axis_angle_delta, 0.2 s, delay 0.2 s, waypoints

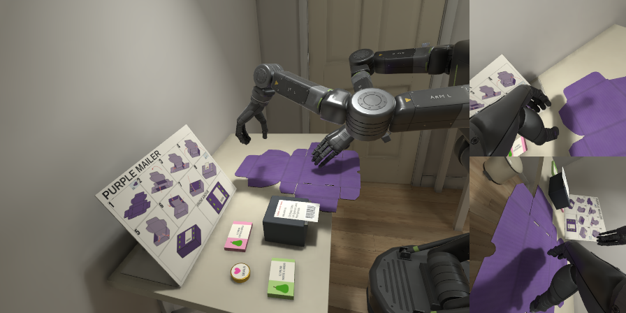R 452 -7 860, 48 -26 -84, 49 87 2, 96, tips 15 -12 123, 21 101 126, 4 106 125, -12 107 122, -28 104 102. L 684 134 1013, -17 -7 -98, -98 -5 18, 45, tips 15 -17 125, 21 -77 126, 4 -77 125, -12 -78 122, -28 -80 109. Base. Camera 409 942 1382, 37 -81 -45, -93 -34 -14

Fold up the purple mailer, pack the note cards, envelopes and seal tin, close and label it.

right position: -1.2 2.4 -2.5; rotation: -0.22 -0.66 -0.72 10.1; thumb: 0.0 0.0 0.1; index: 0.0 0.3 -0.1; middle: 0.0 0.0 0.0; ring: 0.0 -0.1 0.0; little: 0.0 0.0 0.0
left position: 0.0 0.3 0.0; rotation: -0.43 -0.78 0.45 0.2; gripper: 4.5; thumb: 0.0 0.0 0.0; middle: 0.0 0.0 0.0; ring: 0.0 0.0 0.0; little: 0.0 0.0 0.0
base: 0.0 0.0 0.0
